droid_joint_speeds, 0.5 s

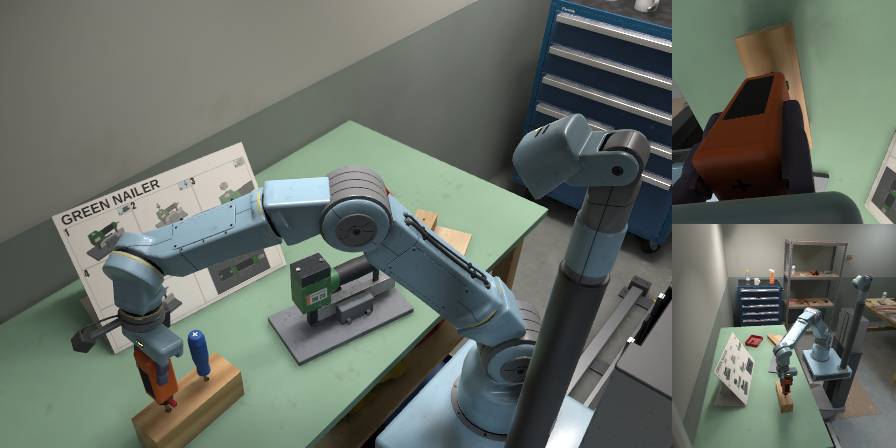R joints -44 37 2 75 -11 71 110, 476 455 190, -2 19 -98, 100 3 -1, 41. Torso joints 474. Base. Camera -189 726 1016, 52 -57 -64, -74 -67 0

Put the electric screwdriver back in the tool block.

[0.00, 0.01, 0.00, 0.01, 0.01, -0.02, 0.01, 0.16, 0.000, 0.000, 0.000, 0.000]
